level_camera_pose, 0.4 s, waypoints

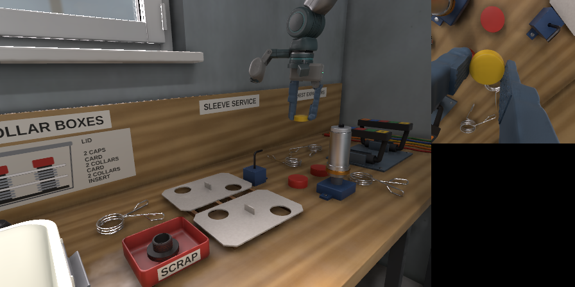R 229 118 740, -7 100 4, -88 -8 47, 38. Camera 1099, -1 25 97, 100 4 0
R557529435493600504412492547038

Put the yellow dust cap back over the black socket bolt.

R570522418493600503412493547000
